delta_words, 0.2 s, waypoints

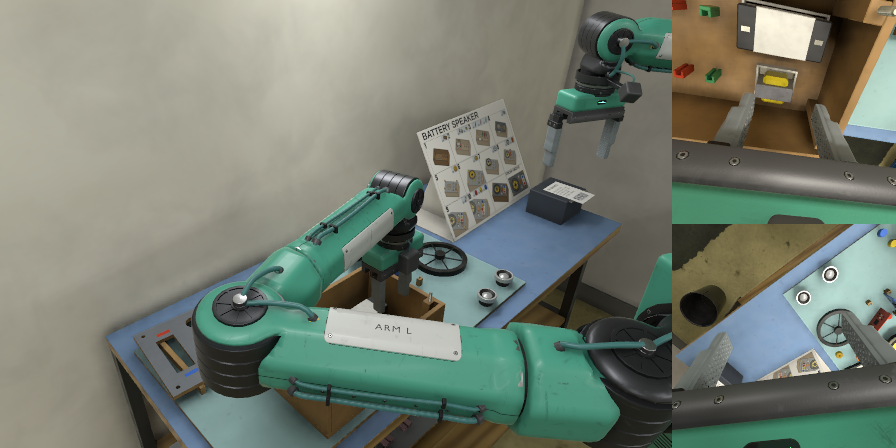R 445 363 857, 0 100 0, -95 0 -30, 110. L 102 581 714, 3 100 -2, 73 -1 69, 57. Base. Camera 716, 0 51 86, 100 0 0

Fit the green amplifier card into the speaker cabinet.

R away 1 tipaway 0 L left 20 up 40 away 80 tipnear 3 tipright 2 close 34 B500500500
